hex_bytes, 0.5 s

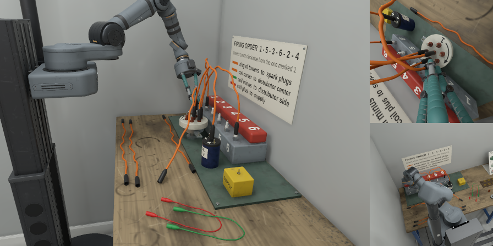R 56 346 1141, 28 81 -51, -96 29 -5, 20. Base. Camera 515, 1 37 93, 100 -3 0

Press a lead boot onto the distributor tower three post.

7BB833887800800800EC9800800800
